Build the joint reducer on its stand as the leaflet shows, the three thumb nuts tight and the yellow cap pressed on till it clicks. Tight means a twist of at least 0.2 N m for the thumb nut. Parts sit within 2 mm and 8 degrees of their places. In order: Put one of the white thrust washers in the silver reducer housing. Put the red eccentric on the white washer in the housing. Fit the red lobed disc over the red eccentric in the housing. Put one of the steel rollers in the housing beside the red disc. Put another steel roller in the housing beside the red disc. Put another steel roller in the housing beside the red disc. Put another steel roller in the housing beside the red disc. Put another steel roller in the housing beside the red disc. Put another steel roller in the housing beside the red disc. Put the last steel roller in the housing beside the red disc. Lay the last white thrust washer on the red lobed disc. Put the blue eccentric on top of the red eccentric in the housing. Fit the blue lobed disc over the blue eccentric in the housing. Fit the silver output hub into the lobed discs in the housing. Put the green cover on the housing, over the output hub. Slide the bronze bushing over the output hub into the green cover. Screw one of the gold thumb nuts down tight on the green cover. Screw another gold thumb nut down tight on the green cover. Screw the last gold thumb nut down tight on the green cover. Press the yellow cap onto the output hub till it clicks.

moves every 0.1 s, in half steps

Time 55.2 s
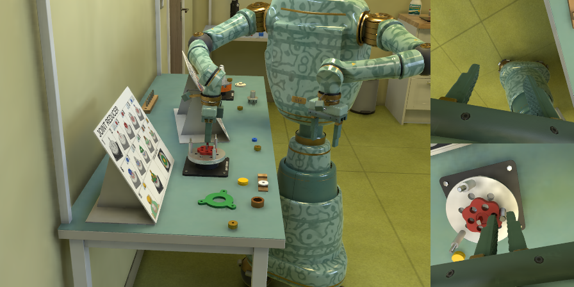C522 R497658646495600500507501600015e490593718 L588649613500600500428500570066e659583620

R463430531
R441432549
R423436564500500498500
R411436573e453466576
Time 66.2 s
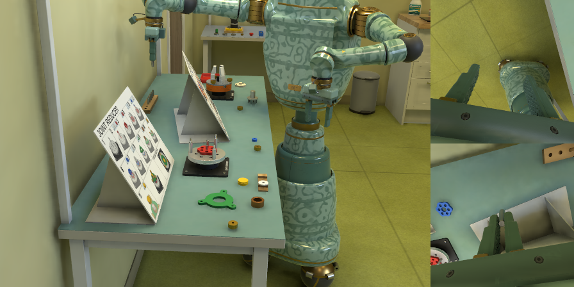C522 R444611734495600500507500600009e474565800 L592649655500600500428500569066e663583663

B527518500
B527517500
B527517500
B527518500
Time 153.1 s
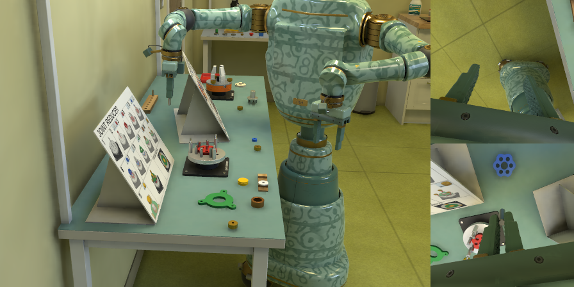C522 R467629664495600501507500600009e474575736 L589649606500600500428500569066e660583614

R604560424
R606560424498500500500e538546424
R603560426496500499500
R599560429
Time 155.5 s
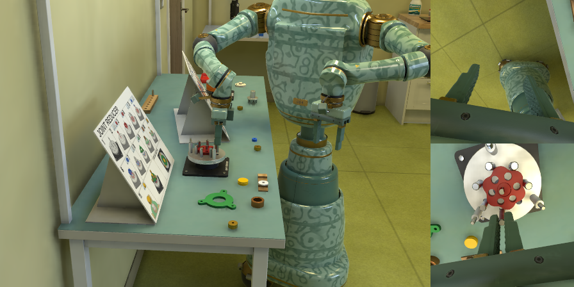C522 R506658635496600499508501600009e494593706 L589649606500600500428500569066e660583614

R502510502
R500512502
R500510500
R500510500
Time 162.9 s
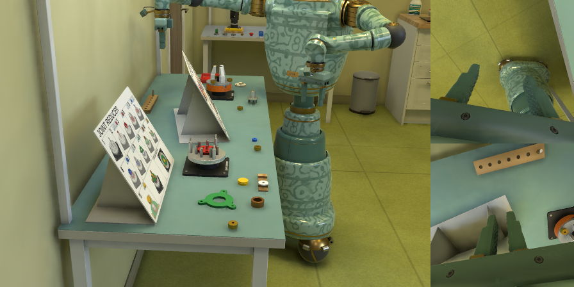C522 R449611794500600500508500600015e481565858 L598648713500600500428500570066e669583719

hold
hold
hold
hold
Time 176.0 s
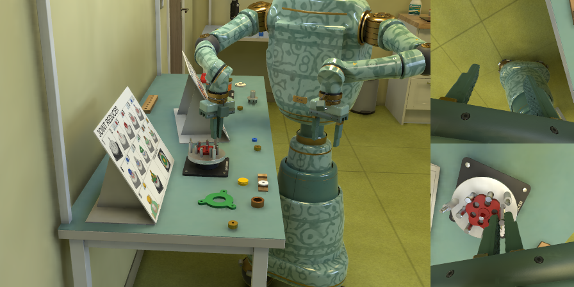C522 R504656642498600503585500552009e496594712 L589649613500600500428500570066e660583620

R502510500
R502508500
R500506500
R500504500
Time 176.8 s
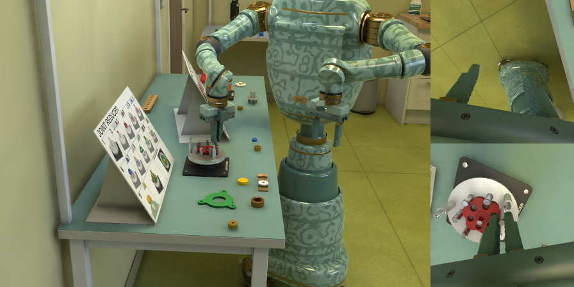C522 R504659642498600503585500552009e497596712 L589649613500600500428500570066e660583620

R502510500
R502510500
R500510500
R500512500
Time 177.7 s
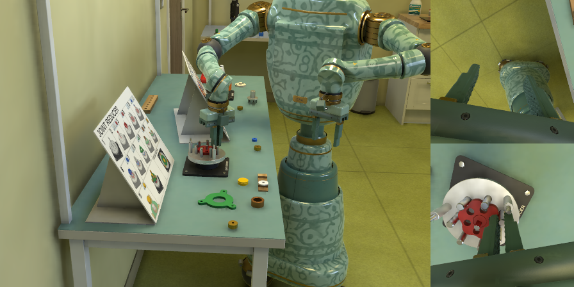C522 R504663642498600503585500552009e498598712 L589649613500600500428500570066e660583620

R500502500500500500506
hold
hold
hold
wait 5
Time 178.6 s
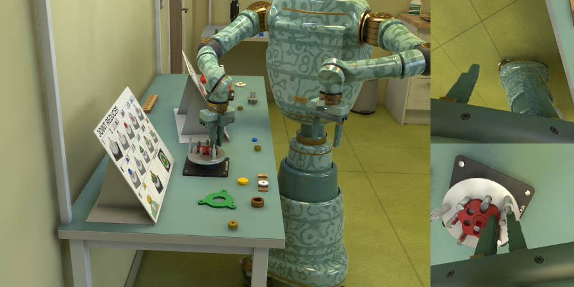C522 R504663642498600503585500552015e498598712 L589649613500600500428500570066e660583620

R500474500
R500448502
R501426515500496500500e472468515
R505420534500490500500
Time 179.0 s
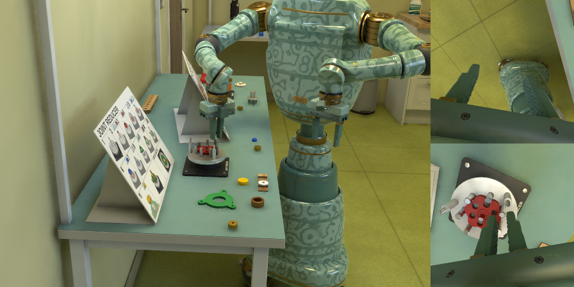C522 R504654643498600503585500553015e495594713 L589649613500600500428500570066e660583620

R506428569500480498500
R509436602500472498500
R511444621500468498500
R514444630501464496500
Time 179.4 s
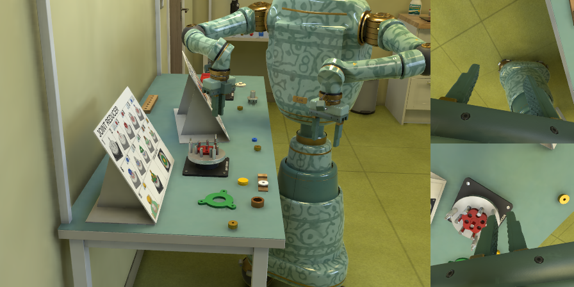C522 R506640662497600501573501568015e482587729 L589649613500600500428500570066e660583620

R514444630501464496500
R514442630503464496500e463474600
R513442625503464496500e471472600
R511446621503464496500
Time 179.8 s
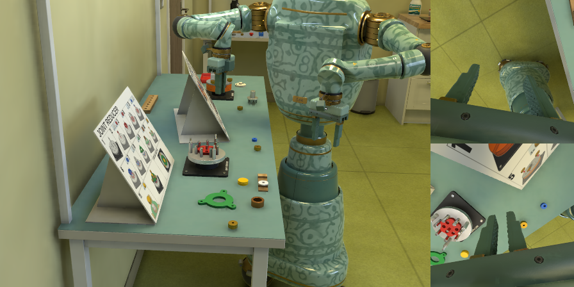C522 R508628689499600499553501585015e473581751 L589649613500600500428500570066e660583620

R510452606503470496500
R510460588503476496500
R507472563502482498500
R506482540502488498500
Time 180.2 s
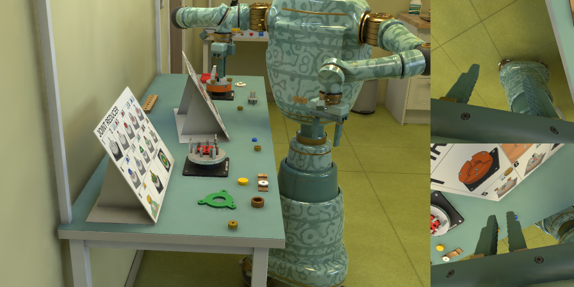C522 R510620707499600499537501593015e471575768 L589649613500600500428500570066e660583620

R504492519
hold
R500500502
R500500502500500500500
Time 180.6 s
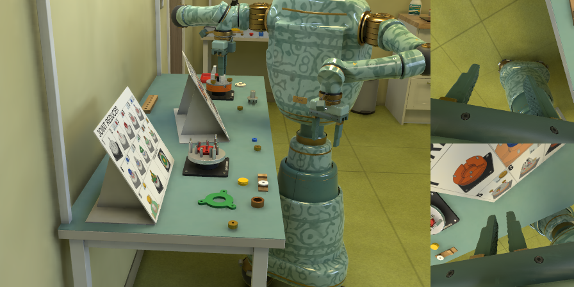C522 R510619710500600500534500594015e471575770 L589649613500600500428500570066e660583620

hold
B500500499
B501501492
B503503479
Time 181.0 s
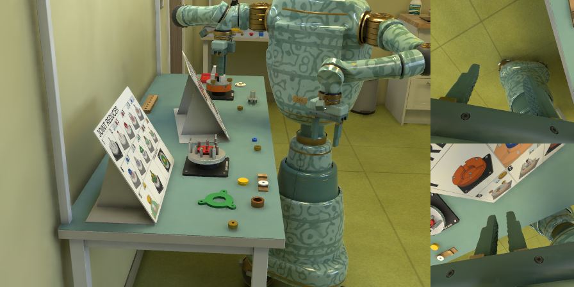C522 R510619711500600500535500594015e471575771 L588649613500600500429500570066e659583620

B505505464
B506507451
R500498500 B508508440
B509509432
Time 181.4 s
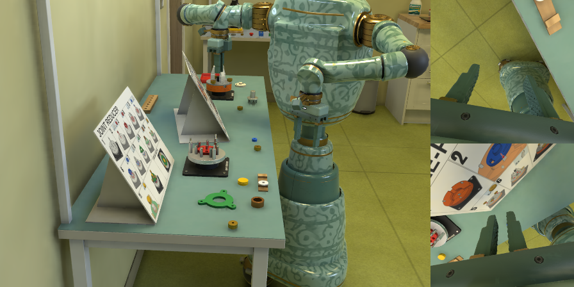C522 R507619720500600500548500588015e477575785 L571649613500600500439500579066e642583610

B510510427
B510510425
B509509429
B508508435
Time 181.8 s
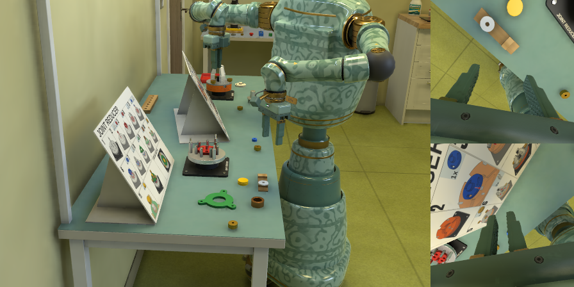C522 R505619736500600500565500576015e490575806 L545649618500600500458500591066e614583600

B507507445
B506506455
B504504470
B502502485
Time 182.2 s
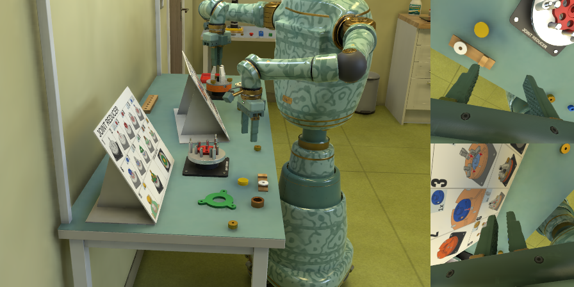C522 R506619746500600500575500566015e500575818 L529649624500600500470500595066e595583597

hold
hold
hold
R500500500
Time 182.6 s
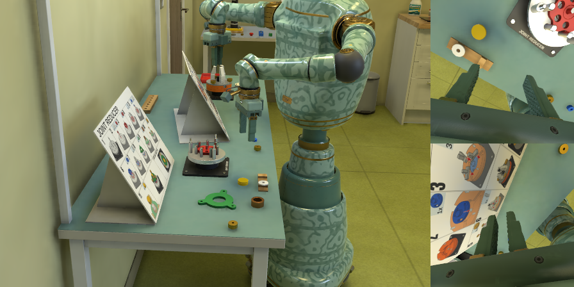C522 R506619747500600500575500566015e501575818 L528649624500600500471500596066e594583596

hold
hold
L509510488500506500477
L516526471500512500500
L527544450500522500500
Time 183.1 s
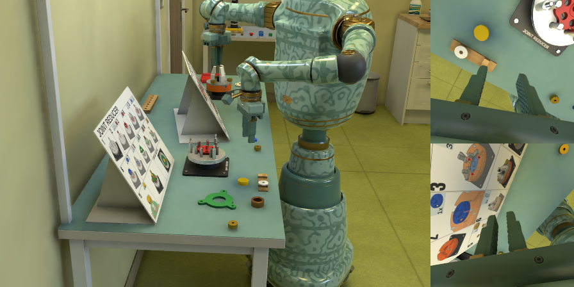C522 R506619747500600500575500566015e501575818 L530651621500600500475500597043e597584596

L534556436500528500500
L537564430500530502500
L537566432500530502500
L532560443500526500500
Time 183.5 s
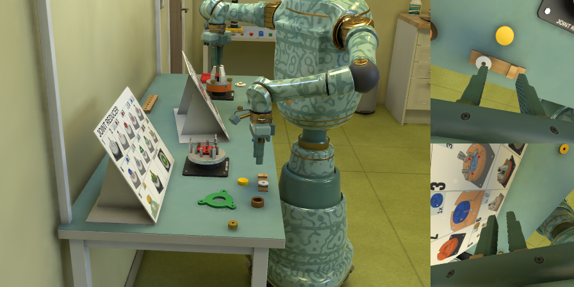C522 R506619747500600500575500566015e501575818 L538664607500600500496500600043e606590594

L524550456500520500500
L514536472500512502500
L509524486498506502500
L505512495
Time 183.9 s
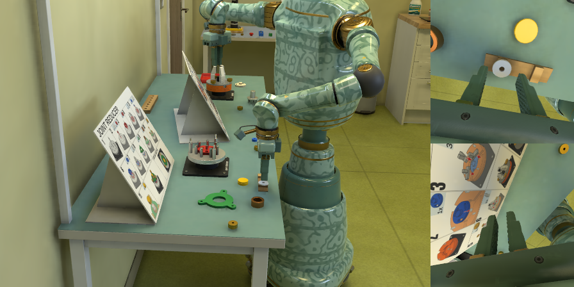C522 R506619747500600500575500566015e501575818 L541673601500600500507500600043e609594595

L502504498500502500500
hold
L500498500500500500500
L500500502
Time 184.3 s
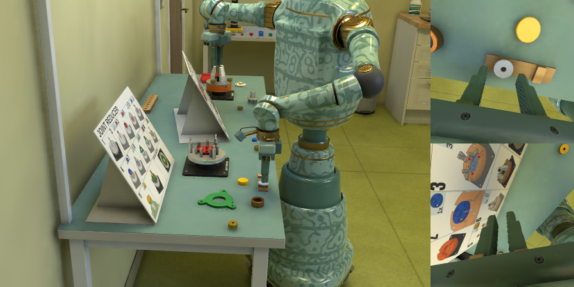C522 R506619747500600500575500566015e501575818 L542673600500600500507500600043e609594595

L498510502
L498522502
L498524502
L500518502
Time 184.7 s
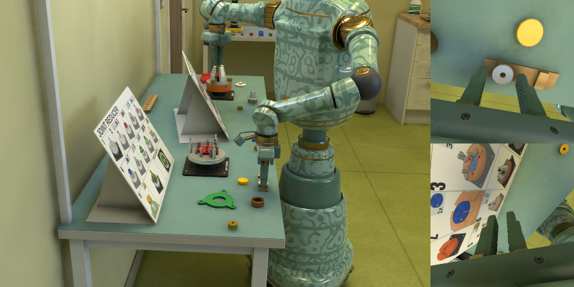C522 R506619747500600500575500566015e501575818 L541678601500600500507500600043e608596595

L500508502
hold
hold
L502500500500500500460
L502500500500500500460
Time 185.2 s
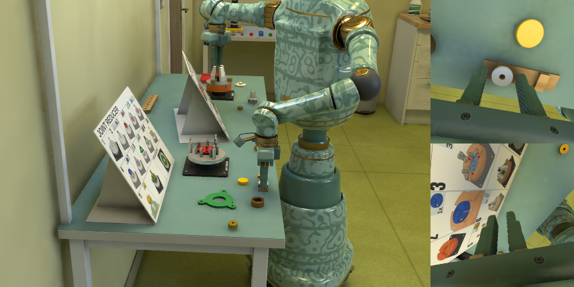C522 R506619747500600500575500566015e501575818 L541678601500600500507500600041e608596596

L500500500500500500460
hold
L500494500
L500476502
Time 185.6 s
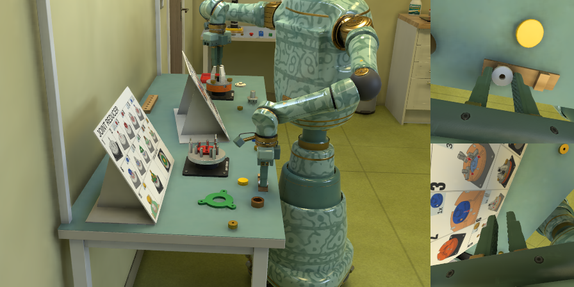C522 R506619747500600500575500566015e501575818 L541678601500600500507500600030e608596596

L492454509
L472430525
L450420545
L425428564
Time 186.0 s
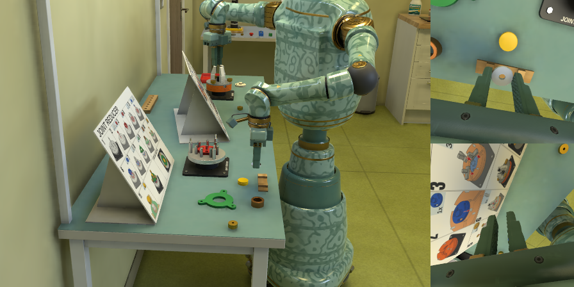C522 R506619747500600500575500566015e501575818 L533663607500600500507500600031e604592595

L411446575
L401458583
L403464584
L407468581
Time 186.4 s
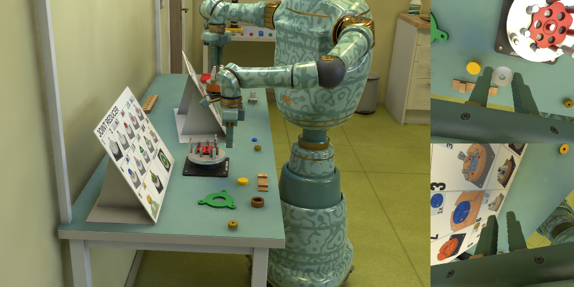C522 R506619747500600500575500566015e501575818 L512655625501600500507500600030e583589603

L413474576
L427494564
L445516548
L468528528
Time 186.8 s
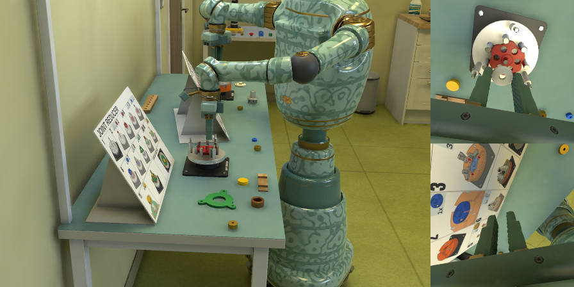C522 R506619747500600500575500566015e501575818 L498655637501600500507500600030e567589615

L488528510
L500518500
hold
L500500500
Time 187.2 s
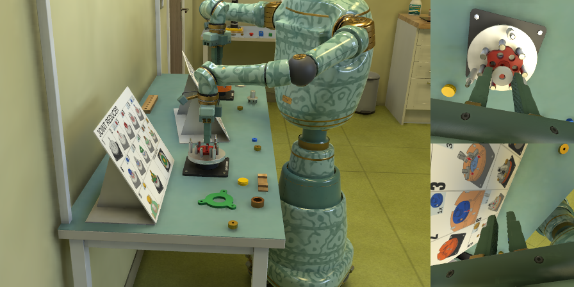C522 R506619747500600500575500566015e501575818 L497658637500600500507500600030e566592617

hold
hold
hold
L502504500
L500508500498500498500
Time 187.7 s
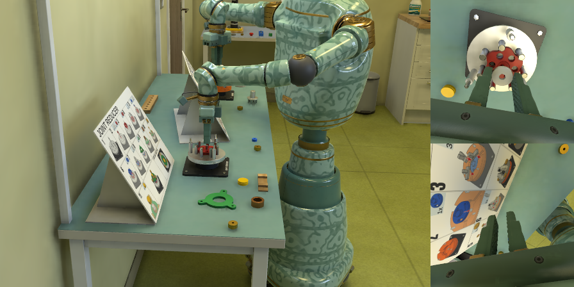C522 R506619747500600500575500566015e501575818 L497658637500600500507500600030e566592617

L500512500
L500510500e500498502
L502510500
L502506498
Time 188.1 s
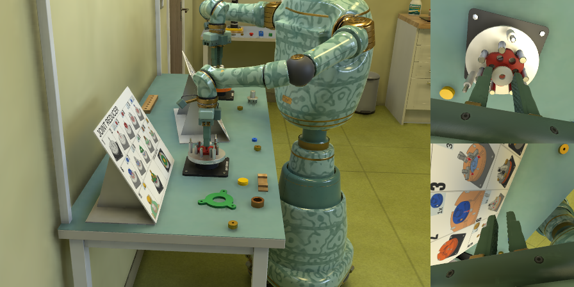C522 R506619747500600500575500566015e501575818 L497661637501600499507501600030e565592618

L502506500
L500506500
L500506500
L500506500
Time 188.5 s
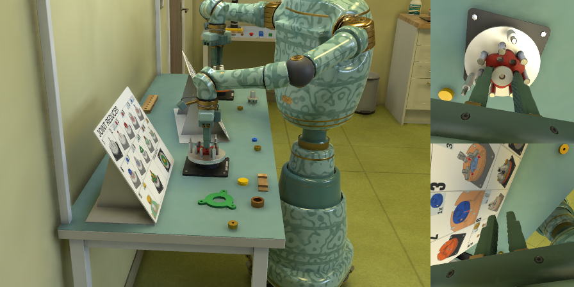C522 R506619747500600500575500566015e501575818 L497662637501600499507501600030e565593619

L502506500
L502510500
L502512500
L502510500
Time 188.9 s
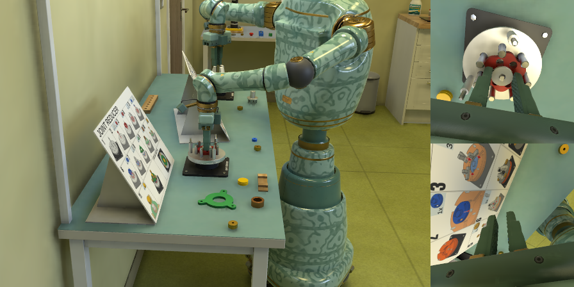C522 R506619747500600500575500566015e501575818 L497664637501600499507501600030e565594619

L502506500
L502504500
hold
hold
hold
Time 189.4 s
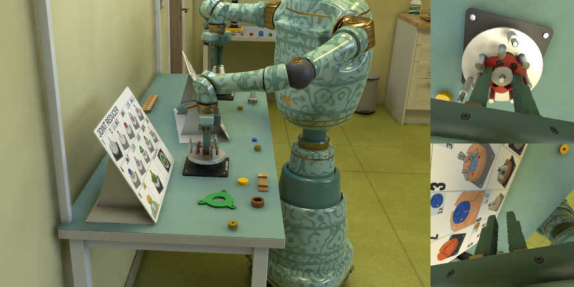C522 R506619747500600500575500566015e501575818 L497665637501600499507501600030e565595619

L502500500500500500510
L502500500500500500506
hold
hold
hold
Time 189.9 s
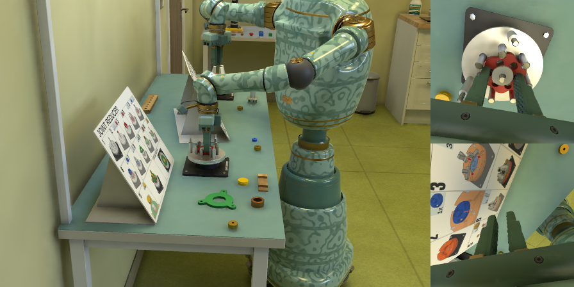C522 R506619747500600500575500566015e501575818 L497665637501600499507501600036e565595619

hold
L502474500
L502446500
L505432505
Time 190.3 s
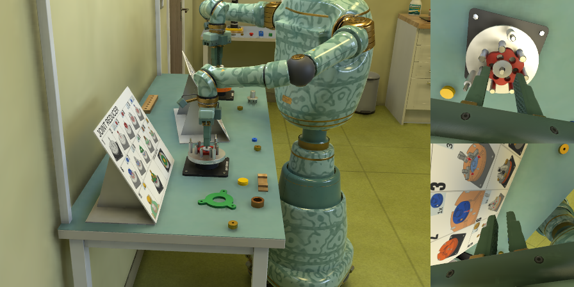C522 R506619747500600500575500566015e501575818 L497658638500600499507501600036e565592618

L515434517
L534458542500504500500
L554490566500506500500
L573512591502506498500
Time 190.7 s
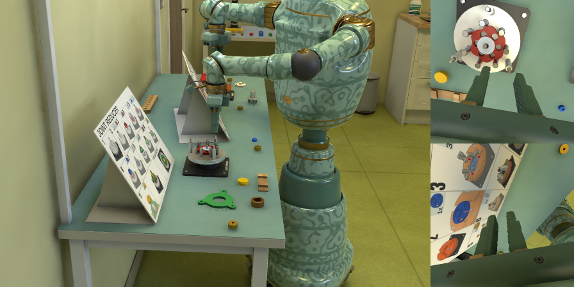C522 R506619747500600500575500566015e501575818 L505652648500600499510501599036e567587614

L584520607502508498500
L589524613500508498500
L591524613500508498500
L591524613502508498500
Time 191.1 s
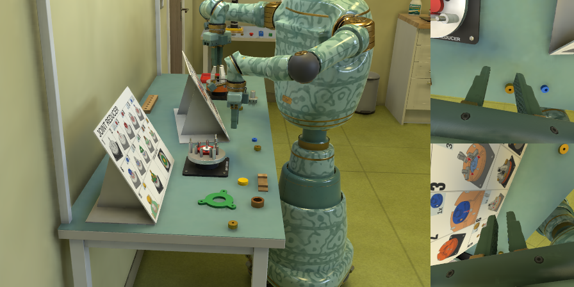C522 R506619747500600500575500566015e501575818 L523656671500600499515501599036e567589615

L589526613502508498500
L587534610502508498500
L581542601502508500500
L563556579502506500500
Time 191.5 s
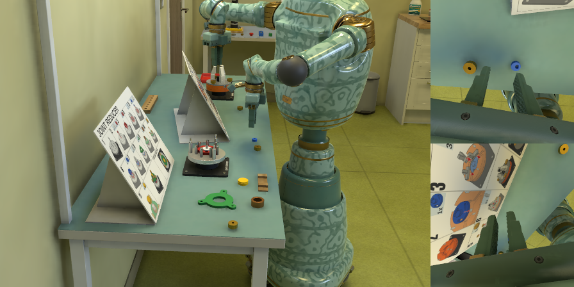C522 R506619747500600500575500566015e501575818 L540665693499600500521500598036e561594624

L542562554502504498500
L524554530
L512540513500502500500e510538510
L504520503e509522504
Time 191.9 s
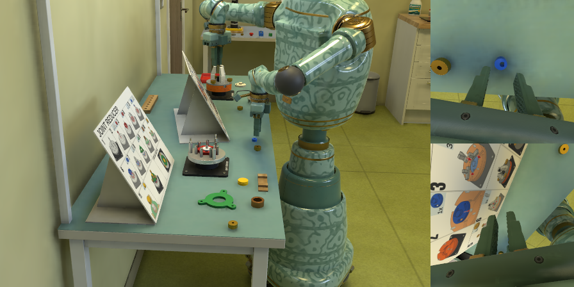C522 R506619747500600500575500566015e501575818 L545675699500600500523500597036e560603630

Le504508499
hold
hold
hold
hold
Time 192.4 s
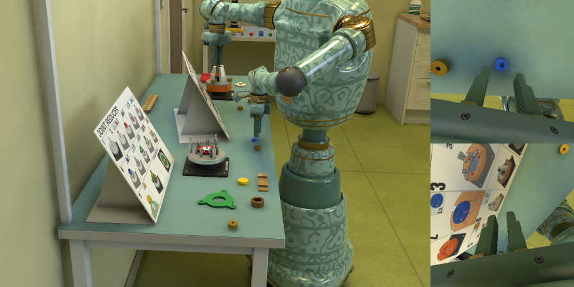C522 R506619747500600500575500566015e501575818 L545675699500600500523500597036e561605630

L490514498500500500497
L482528496
L488532498
L496526499
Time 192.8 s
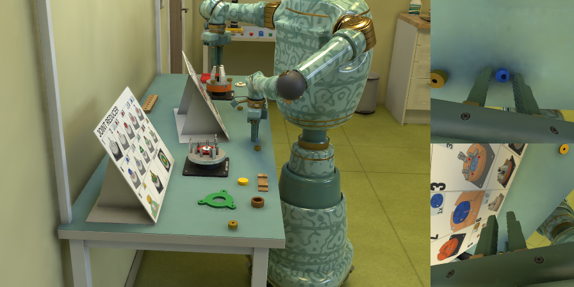C522 R506619747500600500575500566015e501575818 L542681698500600500523500597033e562607631

L502514500
hold
hold
hold
L500498500
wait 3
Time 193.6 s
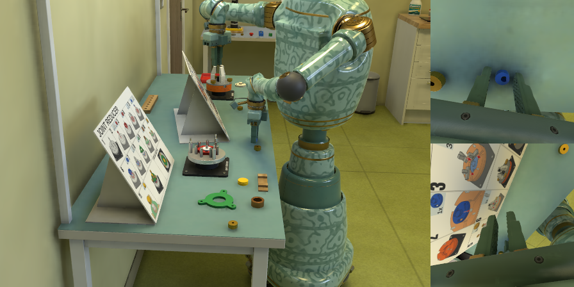C522 R506619747500600500575500566015e501575818 L542682698500600500523500597033e562608631

L500498500500500500467
hold
hold
hold
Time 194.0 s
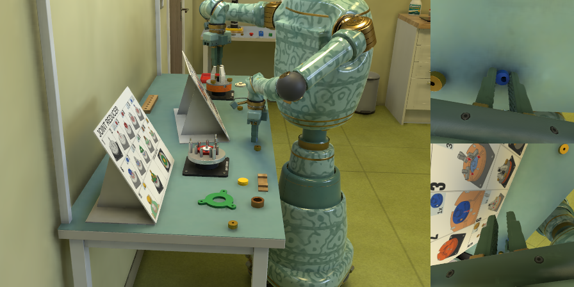C522 R506619747500600500575500566015e501575818 L542682698500600500523500597019e562608631

L500488498
L499464496
L487438483
L471418461500502500500
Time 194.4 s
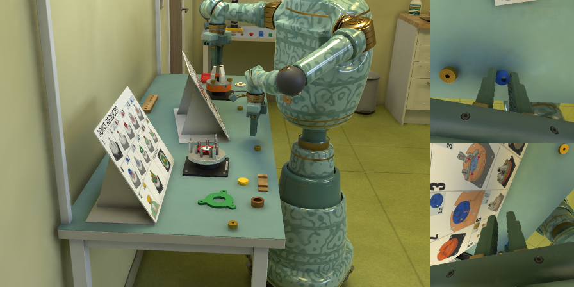C522 R506619747500600500575500566015e501575818 L540672696500600500523500597019e561603629

L454422435
L436438413500504500500
L425456398498504500500
L420466393498504500500
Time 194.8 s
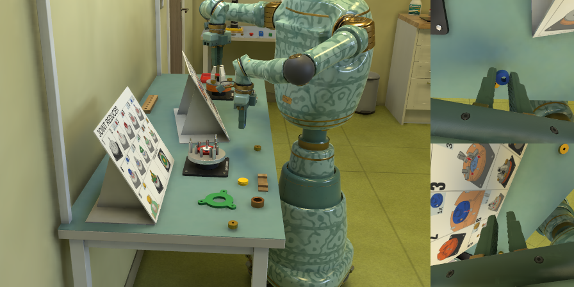C522 R506619747500600500575500566015e501575818 L527660677500600500526500597019e565592618

L420470393498504500500
L420472393500504500500e519490479
L420472393500504500500e511494488
L424474396498504502500
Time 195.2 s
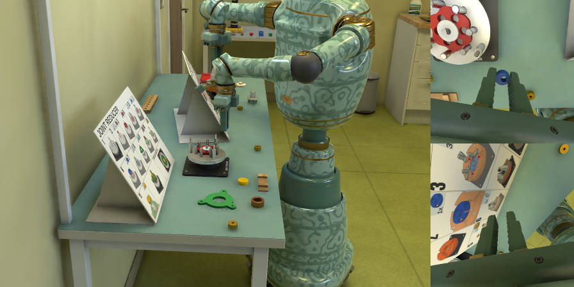C522 R506619747500600500575500566015e501575818 L510654654501600501529499596019e568589614

L428476403498504502500
L438482417498504502500
L452502439
L471528463498502502500
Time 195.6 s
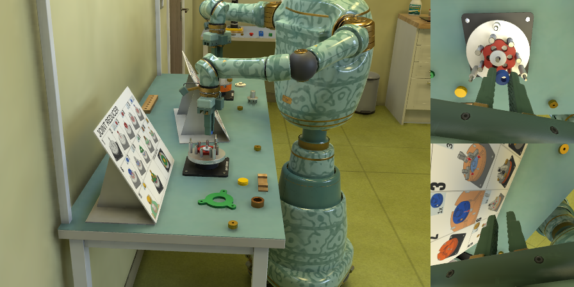C522 R506619747500600500575500566015e501575818 L498652638501600500531500595019e566588616

L486544481
L495542495
L500528500
hold
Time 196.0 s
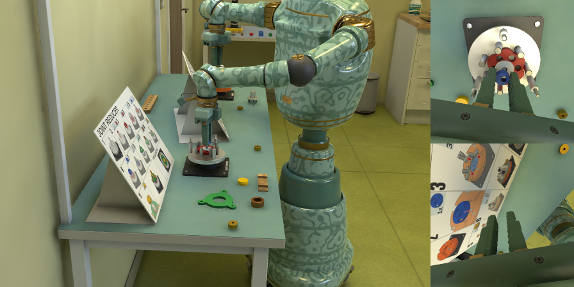C522 R506619747500600500575500566015e501575818 L497660636501600499531500595019e565592618

L502502502
hold
hold
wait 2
L500502500500498500500
